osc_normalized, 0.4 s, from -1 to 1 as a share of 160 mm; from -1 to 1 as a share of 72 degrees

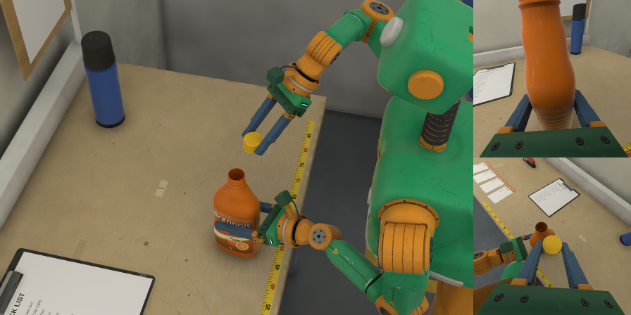R 370 -97 284, 47 43 -77, 69 -72 2, 38. L 409 -40 105, 91 -27 -31, -28 -96 0, 61. Camera 175 852 1354, 16 -64 -76, -97 -24 0

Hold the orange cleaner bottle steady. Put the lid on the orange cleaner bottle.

[-0.031, 0.127, 0.014, -0.001, -0.002, 0.047, 1.00, 0.000, 0.000, 0.000, 0.000, 0.000, 0.000, -0.27]
